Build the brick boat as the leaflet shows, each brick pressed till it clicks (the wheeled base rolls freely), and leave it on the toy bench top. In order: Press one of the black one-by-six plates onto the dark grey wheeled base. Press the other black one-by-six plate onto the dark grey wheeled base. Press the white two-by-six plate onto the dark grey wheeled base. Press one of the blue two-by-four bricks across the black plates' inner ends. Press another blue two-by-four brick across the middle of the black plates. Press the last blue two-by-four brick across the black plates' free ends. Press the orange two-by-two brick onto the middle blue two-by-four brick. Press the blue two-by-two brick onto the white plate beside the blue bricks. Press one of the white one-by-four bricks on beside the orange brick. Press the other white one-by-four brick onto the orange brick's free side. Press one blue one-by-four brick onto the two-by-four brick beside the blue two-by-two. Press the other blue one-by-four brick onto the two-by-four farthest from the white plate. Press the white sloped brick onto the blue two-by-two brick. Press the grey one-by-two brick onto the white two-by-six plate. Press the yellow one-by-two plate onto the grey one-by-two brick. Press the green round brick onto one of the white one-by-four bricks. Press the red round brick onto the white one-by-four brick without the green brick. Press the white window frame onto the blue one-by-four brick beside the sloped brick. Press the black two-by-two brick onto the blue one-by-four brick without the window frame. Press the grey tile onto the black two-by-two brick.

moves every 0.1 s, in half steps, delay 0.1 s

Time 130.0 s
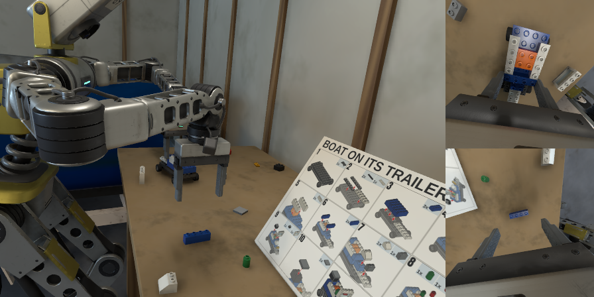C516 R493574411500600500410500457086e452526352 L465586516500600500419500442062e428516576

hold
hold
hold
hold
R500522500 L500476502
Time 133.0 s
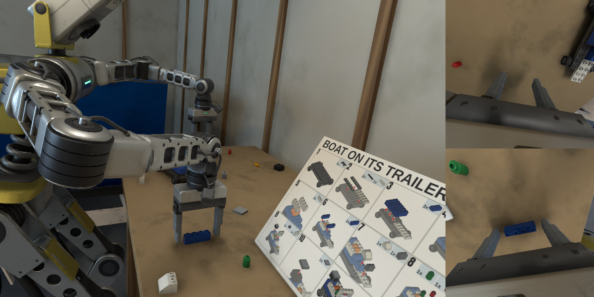C516 R494601412501600500411500455086e453534354 L483581561500600500419500442054e416515584

R500500500500500500460
R500500500500500500460
R500500500500500500460
R500500500500500500490
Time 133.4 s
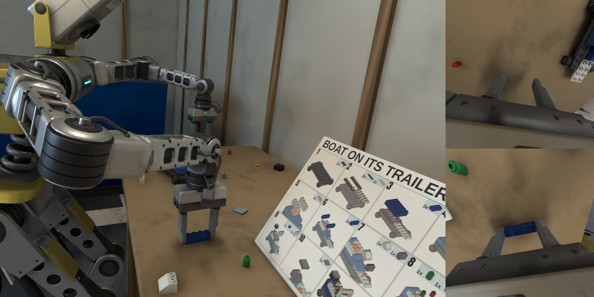C516 R494601412501600500411500455063e453534353 L483581561500600500419500442054e416515584

R500500500500500500490
R500500500500500500490
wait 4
R497484522 L512496493492516494460
R493468546500498500500 L523492483481532489460
R485462579498496500500e542494540 L522494469473548488460
R480460603500494502500 L511498453465560486485
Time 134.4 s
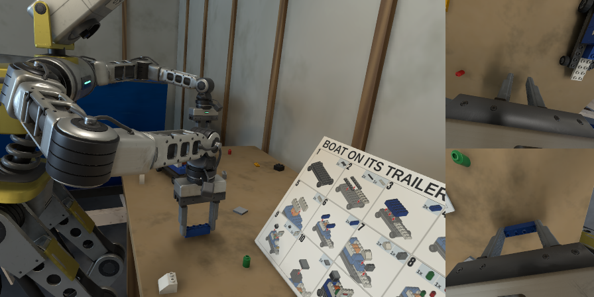C516 R493596419501600500411500454062e458534359 L486580558504599490410500456014e415517585

R477460616500492502500 L488502439461566490500
R477460620500494500500 L466502432460564494500
R477462620500494500500 L444504427460562498500
R477464622500494500500e548490605 L428506430464558502500e484516509
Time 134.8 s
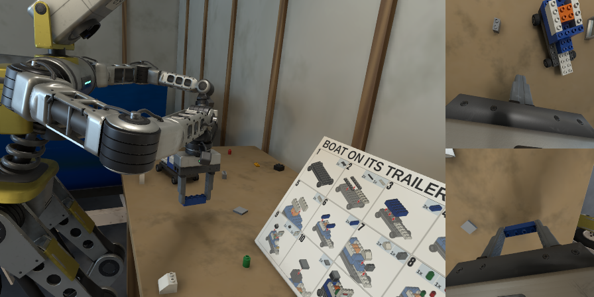C516 R488587445500600499413500450062e471534378 L482580545498592460400499503000e413523586

R475466622500494500500e540486612 L422506440470548504500
R475468622502492500500e529490615 L429508452476538505500
R475472624502492500500e519488619 L448506467484524505500
R477476622500494500500 L467504480492514504500
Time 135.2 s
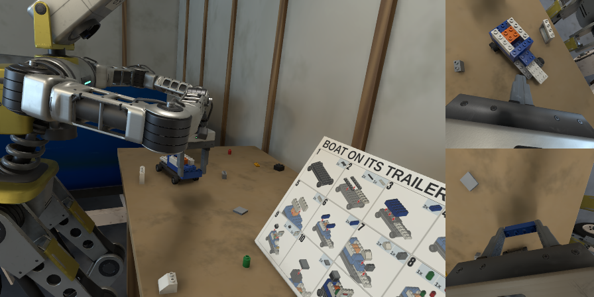C516 R483580472500600499416500445062e478531404 L466581532480582446407501536000e410525587

R478482609500494500500 L481506491496508502500
R481490595 L492504496498504502500
R488500567502496500500
R492506541
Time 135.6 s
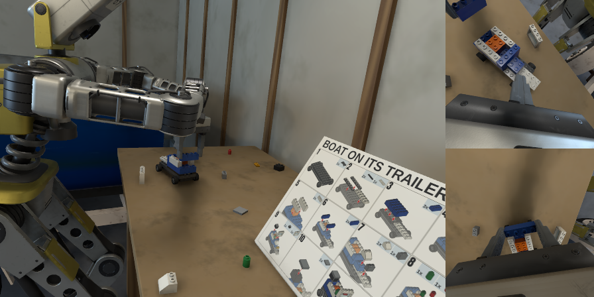C516 R479577493500600499418499443062e478529421 L463582531475580445409500541000e410526587

R497510518
R498510506
R500506502
hold
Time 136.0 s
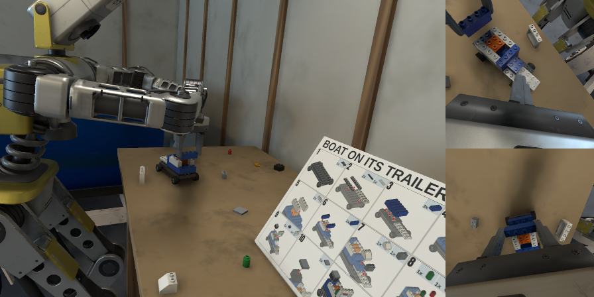C516 R478578498500600499419499442062e477530427 L463582531475580445409500541000e410526587

hold
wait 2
R500510498500500498500 L500510500
R498518498 L498520500500500498500
R498522500 L498528500
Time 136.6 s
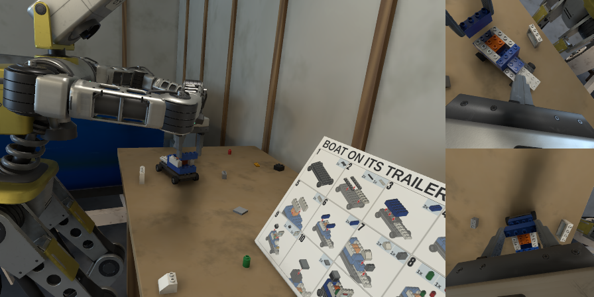C516 R478580498500600499419500442062e477531427 L463584531475580445409500541000e410527587

R500520502502498500500 L500534500
R498516502 L502534500
R498512502500500500500 L500528500
R498506502 L498520500
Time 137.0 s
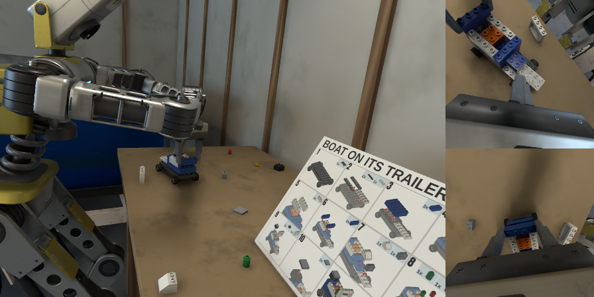C516 R477584498501600500419500441062e476533426 L463591531476580445409501541000e411529586

R500502502 L500512500
L502506500
R500502500 L500506500
hold
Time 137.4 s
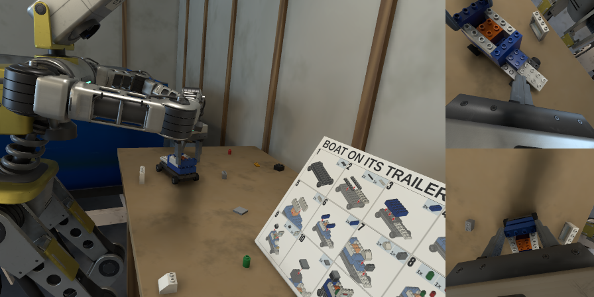C516 R477585499501600500419500441062e476534427 L462593530476580445409501541000e411530586

hold
hold
R500502502
R500508502
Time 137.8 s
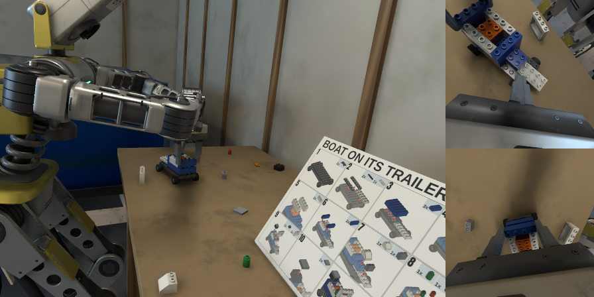C516 R477585499501600500419500441062e476534427 L462593530476580445409501541000e411530586

R500514500
R498518500
R498522498
R498520498e500502498
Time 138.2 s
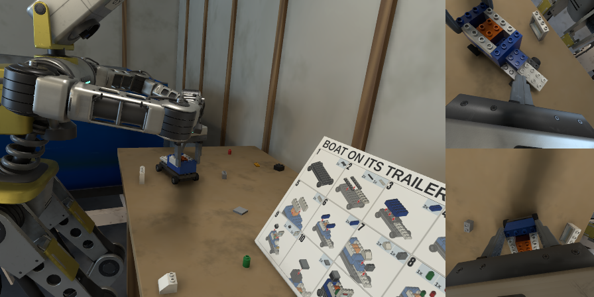C516 R477586499501600500419501441063e476535427 L462593531476580445409500541000e411530586

R498522498
hold
hold
R500512500
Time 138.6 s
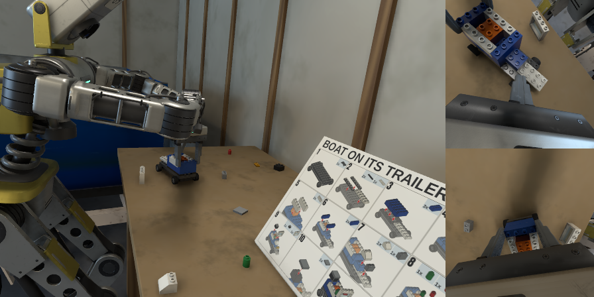C516 R477586499501600500419501441062e476534427 L462593531476580445409501541000e411530586

R500504500500500500513
R500502500
R500498502
hold
